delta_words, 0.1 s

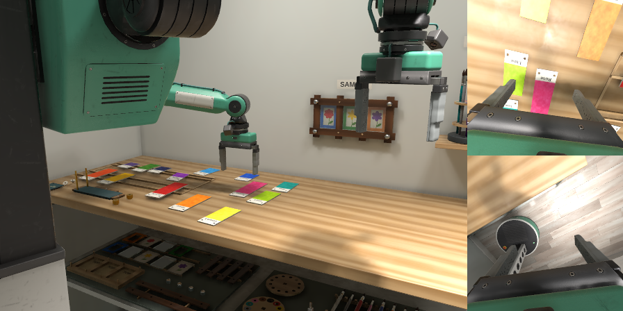R 261 104 641, 0 100 0, 66 0 -75, 110. L 13 330 1268, 1 100 0, -86 1 52, 110. Base. Camera 424, 0 22 98, 100 1 0

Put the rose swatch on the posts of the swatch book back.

R right 0 tipaway 0 L down 1 tipaway 0 B500500500
